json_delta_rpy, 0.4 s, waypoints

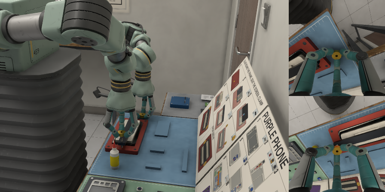R 396 -98 72, 0 0 -100, 75 67 0, 20, tips 0 -18 146, 16 9 146, -15 9 146. L 421 147 17, 0 0 -100, 0 100 0, 20, tips 0 17 146, 16 -9 146, -16 -9 146. Base. Camera 610 -965 583, -15 91 -40, 99 17 2

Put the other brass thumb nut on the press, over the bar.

{"right": {"position": {"x": -0.1, "y": 0.0, "z": 0.2}, "rotation": {"roll": 0.0, "pitch": 0.0, "yaw": -0.1}, "grip": 0.04, "thumb": {"thumb_x": 0.0, "thumb_y": 6.8, "thumb_z": -2.7}, "index": {"index_x": -9.4, "index_y": -5.7, "index_z": -4.3}, "middle": {"middle_x": 8.0, "middle_y": -5.0, "middle_z": -4.0}}, "left": {"position": {"x": -13.6, "y": -29.5, "z": 50.8}, "rotation": {"roll": -0.1, "pitch": 0.1, "yaw": 11.3}, "grip": 0.03, "thumb": {"thumb_x": 0.0, "thumb_y": -6.9, "thumb_z": -2.8}, "index": {"index_x": -9.5, "index_y": 5.5, "index_z": -4.5}, "middle": {"middle_x": 8.9, "middle_y": 5.4, "middle_z": -4.7}}}
